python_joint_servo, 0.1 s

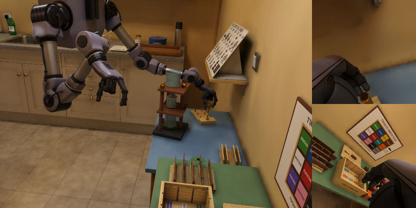R joints 12 16 139 -2 -109 -1, 431 -366 415, 7 -30 -95, 100 -4 8, 90, tips 15 -5 124, 25 99 125, 5 99 125, -11 40 66, -27 38 59. L joints 30 16 51 13 -42 28, 643 433 129, 16 -25 -96, -85 -53 0, 30, tips 15 -24 125, 23 -70 125, 5 -69 125, -11 -40 66, -27 -37 59. Torso joints 630. Base. Camera 904 -1112 792, -34 85 -40, 92 39 5
right.servo_j([0.202, 0.273, 2.418, -0.032, -1.898, -0.021])
right.gripper.move(0.090)
right.move_thumb(0.015, -0.005, 0.124)
right.move_index(0.025, 0.099, 0.125)
right.move_middle(0.005, 0.099, 0.125)
right.move_ring(-0.011, 0.040, 0.066)
right.move_little(-0.027, 0.038, 0.059)
left.servo_j([0.517, 0.278, 0.898, 0.234, -0.730, 0.486])
left.gripper.move(0.030)
left.move_thumb(0.015, -0.024, 0.125)
left.move_index(0.023, -0.070, 0.125)
left.move_middle(0.005, -0.069, 0.125)
left.move_ring(-0.011, -0.040, 0.066)
left.move_little(-0.027, -0.037, 0.059)
torso.move(0.630)
base.move(0.000, 0.000, 0.000)

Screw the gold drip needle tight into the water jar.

right.move_thumb(0.015, -0.005, 0.125)
left.servo_j([0.518, 0.278, 0.898, 0.233, -0.730, 0.487])
left.gripper.move(0.021)
left.move_thumb(0.015, -0.030, 0.125)
left.move_index(0.022, -0.064, 0.125)
left.move_middle(0.005, -0.065, 0.126)
left.move_ring(-0.012, -0.041, 0.065)
left.move_little(-0.027, -0.037, 0.058)
